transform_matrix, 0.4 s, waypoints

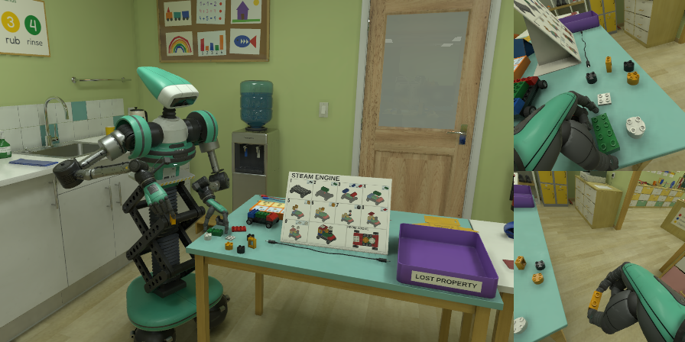R 460 -304 153, 17 38 -91, 91 -42 0, 15, tips 15 26 124, 16 67 125, 6 45 62, -10 43 56, -22 42 51. L 454 -74 20, 19 -38 -91, -90 -44 0, 54, tips 15 1 124, 15 -94 125, 6 -44 74, -10 -40 66, -21 -39 60. Base. Camera 1620 -1143 655, -64 73 -23, 75 66 1
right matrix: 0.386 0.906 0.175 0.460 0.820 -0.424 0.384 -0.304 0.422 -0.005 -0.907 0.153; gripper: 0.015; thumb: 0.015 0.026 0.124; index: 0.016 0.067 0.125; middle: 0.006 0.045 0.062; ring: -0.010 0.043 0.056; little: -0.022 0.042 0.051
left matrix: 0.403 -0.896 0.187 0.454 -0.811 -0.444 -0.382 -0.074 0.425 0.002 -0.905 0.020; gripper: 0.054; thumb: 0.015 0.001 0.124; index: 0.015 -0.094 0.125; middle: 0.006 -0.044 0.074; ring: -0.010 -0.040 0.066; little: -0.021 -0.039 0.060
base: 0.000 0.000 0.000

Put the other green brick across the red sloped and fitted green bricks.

right matrix: 0.386 0.905 0.179 0.460 0.820 -0.425 0.383 -0.303 0.423 -0.001 -0.906 0.153; gripper: 0.000; thumb: 0.017 0.046 0.119; index: 0.018 0.048 0.119; middle: 0.006 0.044 0.063; ring: -0.010 0.044 0.056; little: -0.021 0.041 0.052
left matrix: 0.396 -0.898 0.192 0.454 -0.814 -0.440 -0.378 -0.074 0.424 -0.006 -0.906 0.020; gripper: 0.044; thumb: 0.015 -0.008 0.124; index: 0.015 -0.086 0.125; middle: 0.006 -0.044 0.073
base: 0.000 0.001 0.000
